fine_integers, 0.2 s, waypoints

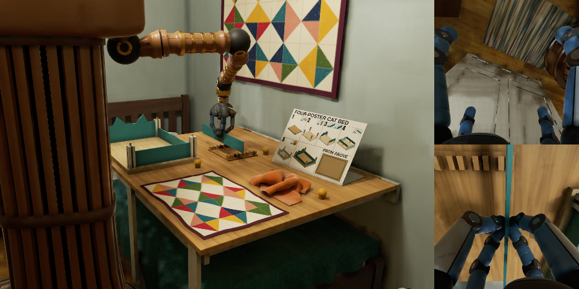R 507 -714 119, 7 2 -100, 43 90 5, 6, tips 0 -14 177, 12 2 177, 1 12 178, -11 -3 176. L 664 328 39, 0 0 -100, 0 -100 0, 195, tips 0 110 179, 110 0 179, 0 -110 179, -110 0 179. Base. Camera -1393 -290 645, 94 -20 -29, -20 -98 2
50712,-71447,11884,6747,30018,564,592,0,-1365,17679,1181,161,17704,109,1186,17777,-1141,-276,17591,66357,32782,3870,-31399,0,-15,19540,0,10973,17884,10980,1,17880,0,-10981,17880,-10983,1,17879,0,0,0

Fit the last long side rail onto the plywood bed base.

50963,-70098,14769,6760,30053,628,0,0,664,16327,-1918,-391,15404,-51,-2078,15346,1458,623,15692,66398,32757,3945,-31398,1,-28,19540,0,10973,17884,10980,1,17880,0,-10981,17880,-10984,1,17878,-9,-2,3
